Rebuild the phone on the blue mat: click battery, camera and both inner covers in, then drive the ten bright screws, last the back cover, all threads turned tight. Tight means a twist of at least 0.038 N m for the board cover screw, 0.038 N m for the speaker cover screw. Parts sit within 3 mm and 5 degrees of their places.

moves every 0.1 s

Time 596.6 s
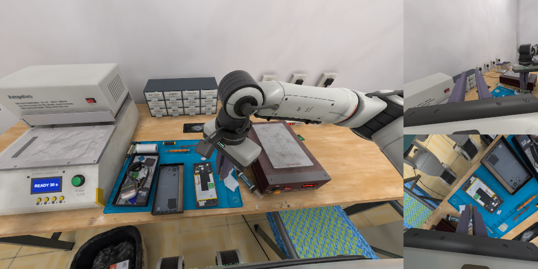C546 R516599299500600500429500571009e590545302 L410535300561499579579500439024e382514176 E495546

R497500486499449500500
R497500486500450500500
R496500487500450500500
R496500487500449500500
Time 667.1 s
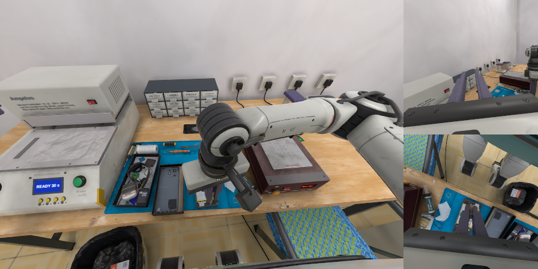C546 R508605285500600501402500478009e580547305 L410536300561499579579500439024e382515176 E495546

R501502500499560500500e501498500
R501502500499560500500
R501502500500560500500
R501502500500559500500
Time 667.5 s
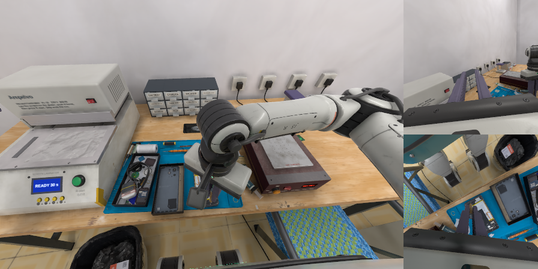C546 R508604285500600500422500562009e580545305 L410535300561499579579500439024e382514176 E495546

R501502500500559500500
R500502500500560500500
R500502499500560500500
R500502499500560500500
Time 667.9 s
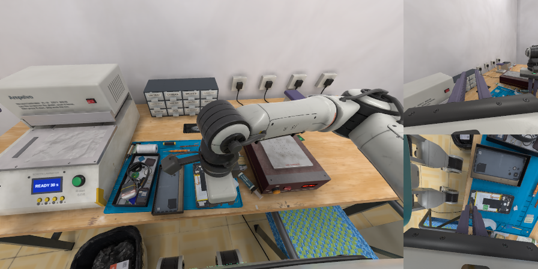C546 R508604285500600500499500600009e580546305 L410535300561499579579500439024e382514176 E495546

R500502499500560500500
R500502499499560500500
R500502499499559500500
R500502499500559500500
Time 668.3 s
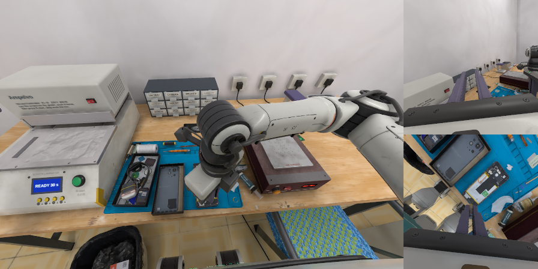C546 R508604285500600500577500564009e580546305 L410535300561499579579500439024e382514176 E495546

R500502499500560500500
R500502499499560500500
R500502500499560500500
R499502500499560500500
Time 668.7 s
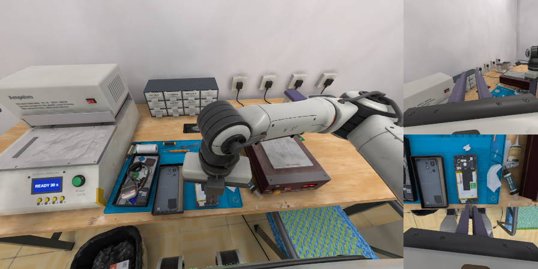C546 R508604285500600500600500491009e580547305 L410535300561499579579500439024e382514176 E495546

R499502500500556500500
R499502499500535500500
hold
R500502500
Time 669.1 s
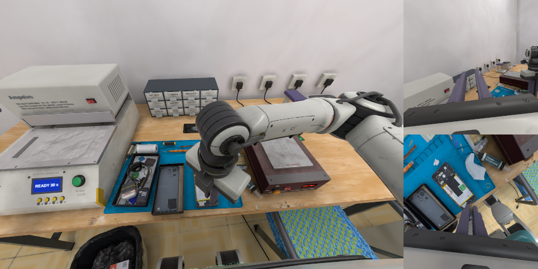C546 R508604285500600501575500433009e579547305 L410535300561499579579500439024e382514176 E495546

R500502500499501500500
hold
R500501499
R500500499
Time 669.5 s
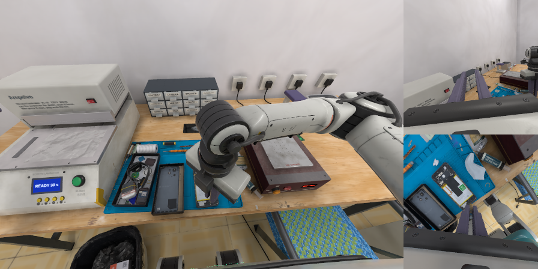C546 R508604285500600500574500433009e579547305 L410535300561499579579500439024e382514176 E495546

R499498500500497500500
R499498500500476500500
R500499500500453500500
R501500500500444500500
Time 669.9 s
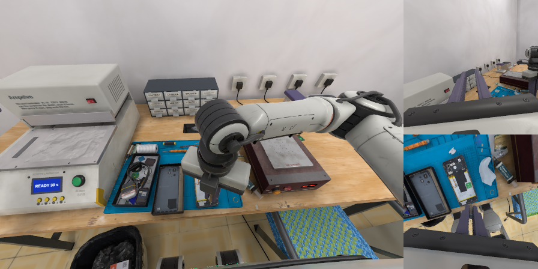C546 R508603285500600500597500474009e579547306 L410535300561499579579500439024e382514176 E495546

R501500500500442500500
R501500500500442500500
R501500500500442500500
R500500501500441500500
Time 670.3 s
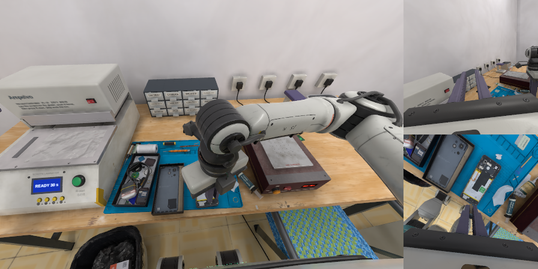C546 R508603285500600500581500559009e579547305 L410535300561499579579500439024e382514176 E495546

R500500501500441500500
R500500501500442500500
R500500500500442500500
R500500500500442500500e502496500
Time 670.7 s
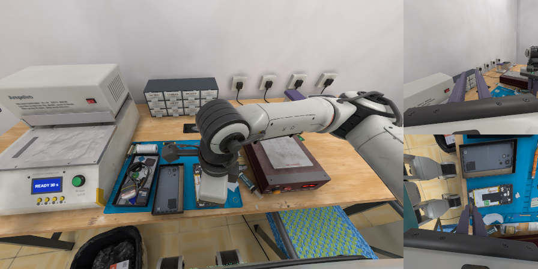C546 R508603285500600500516500599009e579547305 L410535300561499579579500439024e382514176 E495546

R500500501500441500500
R500500501500441500500
R500500500499442500500
R499500500499442500500
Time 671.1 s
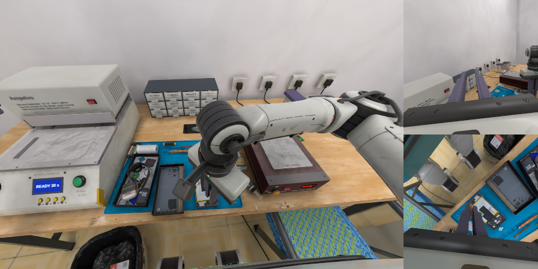C546 R508604285500600500426500567009e580547305 L410536300561499579579500439024e382515176 E495546

R499500501500442500500
R499500500500441500500
R500500500500441500500
R500500500500442500500
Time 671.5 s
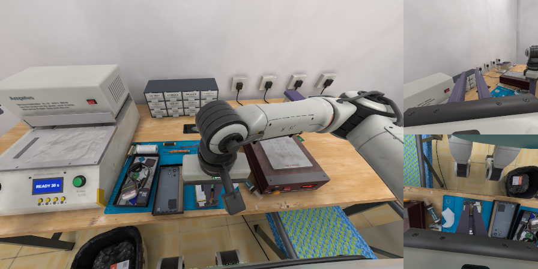C546 R508604286500600500400500495009e579547305 L410536300561499579579500439024e382514176 E495546

R500500500500442500500
R499500499500441500500
R499500499501445500500
R500502500501466500500
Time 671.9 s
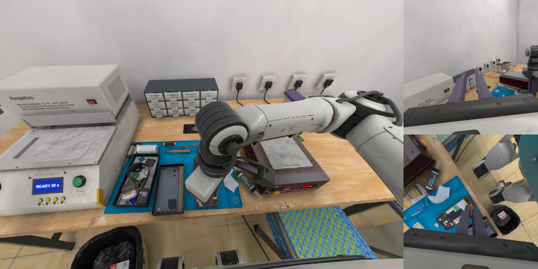C546 R507604285500600501444500417009e579547305 L410536300561499579579500439024e382514176 E495546

R501503500500493500500
R501502500499523500500
R501502500500547500500
R501502500500558500500
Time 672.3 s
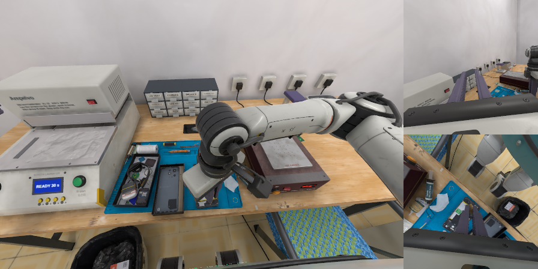C546 R508605285500600500421500438009e579547305 L410536300561499579579500439024e382514176 E495546

R501502500500559500500
R501502500499559500500
R501502500499560500500e502498500
R501502500500560500500
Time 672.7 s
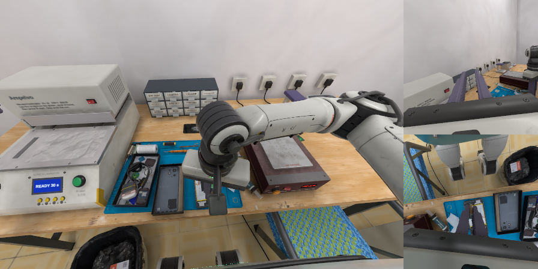C546 R508604285500600500403500522009e580547305 L410536300561499579579500439024e382514176 E495546

R501502500500560500500
R501502500500560500500
R501502500500560500500
R500502499500560500500
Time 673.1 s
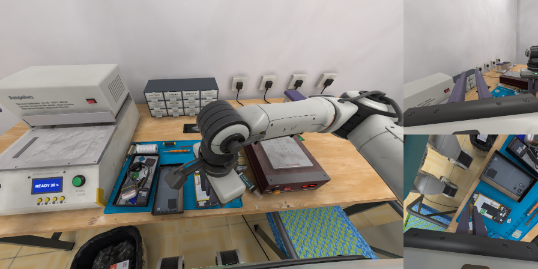C546 R508604285500600500456500590009e580547305 L410535300561499579579500439024e382514176 E495546

R500502499500560500500
R500502499500559500500
R500502499500559500500
R500502499500560500500
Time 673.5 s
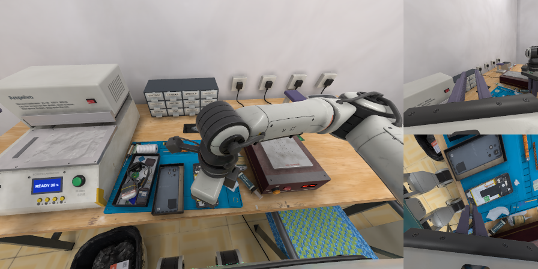C546 R508604285500600500552499585009e579547305 L410535300561499579579500439024e382514176 E495546

R500502499499560501500
R500502499499560501500
R500502499500560500500
R499502499500560500500
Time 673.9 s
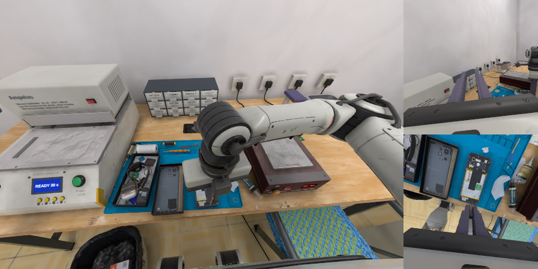C546 R508604285500600501599500513009e580548305 L410535300561499579579500439024e382514176 E495546

R499502500499559500500
R500502500499559500500
R500502500500556500500
R500502500500535500500
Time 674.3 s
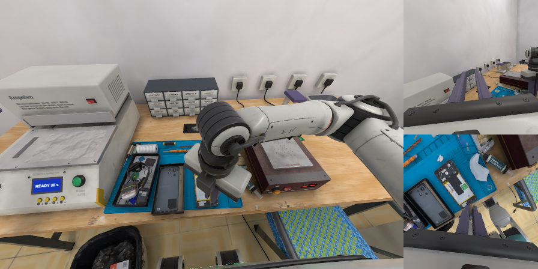C546 R508604285500600501578501437009e579549305 L410535300561499579579500439024e382514176 E495546

R500502500499513500500
hold
hold
R500500499500501500500
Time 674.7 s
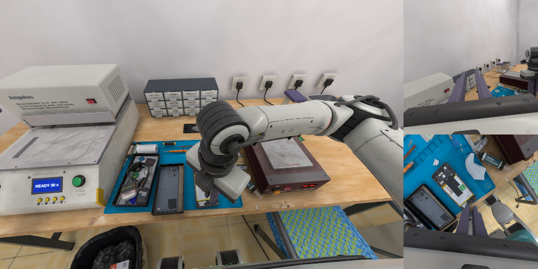C546 R508604285500600500574500433009e579549305 L410535300561499579579500439024e382514176 E495546

R499498500500497500500
R500498500500476500500
R500499500500454500500
R501500500500444500500
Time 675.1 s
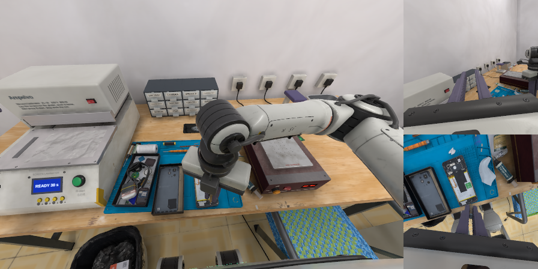C546 R508604285500600500597500474009e579549305 L410535300561499579579500439024e382514176 E495546

R501500500500442500500
R501500500500441500500
R500500500500441500500
R500500501500442500500
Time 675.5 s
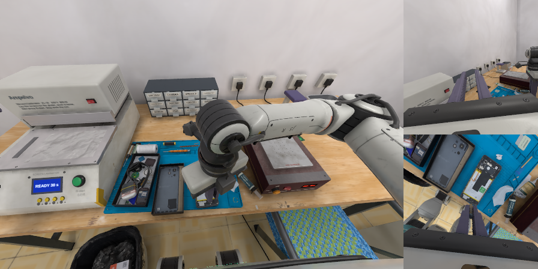C546 R508604285500600500581500559009e579548305 L410535300561499579579500439024e382514176 E495546

R500500501500442500500
R500500500500442500500
R500500500500441500500
R500500501500441500500
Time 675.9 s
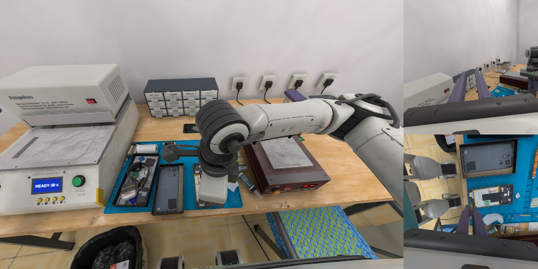C546 R508604285500600500505500600009e579548305 L410535300561499579579500439024e382514176 E495546

R500500501500442500500
R500500501500442500500
R500500500500441500500
R500500500500441500500
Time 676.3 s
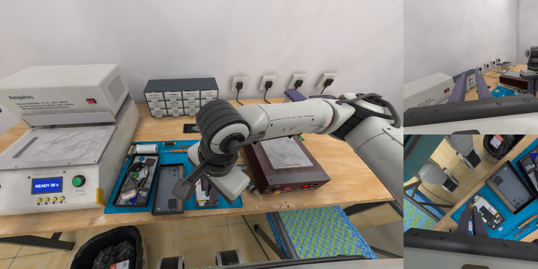C546 R508604285500600500425500566009e579548305 L410535300561499579579500439024e382514176 E495546

R500500500500442500500e502495500
R499500500500442500500
R499500500500442499500
R500500500500442499500
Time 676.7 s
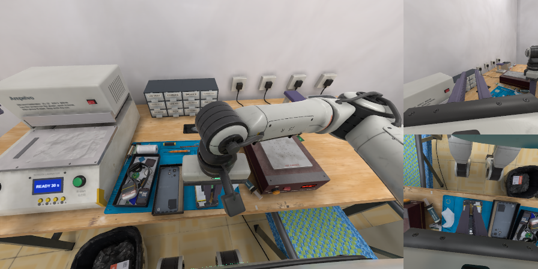C546 R508604285500600500401500484009e579547305 L410536300561499579579500439024e382514176 E495546

R500500500500441500500
R499500500500441500500
R499500500500446500500
R500502500500467500500
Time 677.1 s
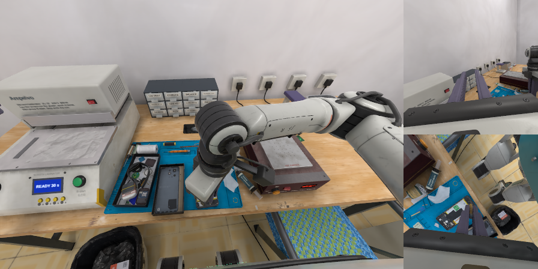C546 R507604285500600500444500417009e579547305 L410536300561499579579500439024e382514176 E495546

R501503499500492500500
R501502499500522500500
R501502500500547500500
R501502500500558500500
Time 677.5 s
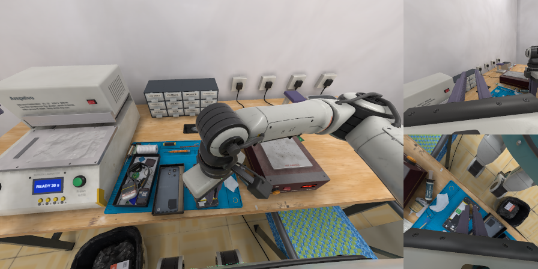C546 R508605285500600501415500448009e579548305 L410536300561499579579500439024e382514176 E495546

R501502500499560500500
R501502500499559500500
R501502500500559500500
R501502500500560500500
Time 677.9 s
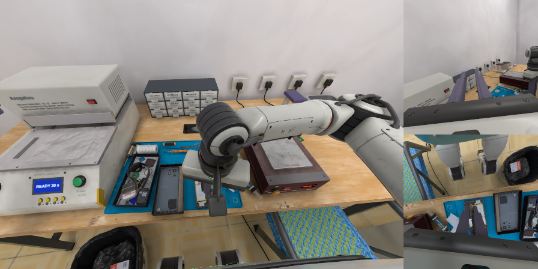C546 R508605285500600500406500533009e579548305 L410536300561499579579500439024e382514176 E495546

R501502500500560500500
R501502500500560500500
R501502499500560500500
R501502499500560500500
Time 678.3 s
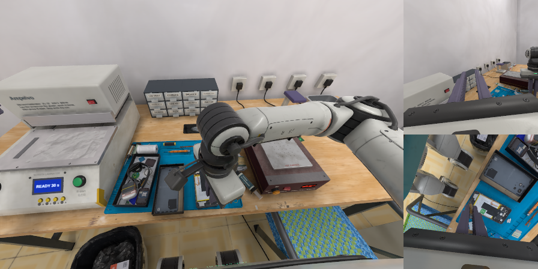C546 R508605285500600500467500594009e579549305 L410536300561499579579500439024e382514176 E495546

R500502499499560500500
R500502500499560500500
R500502499500560500500
R500502499500559500500e500493500
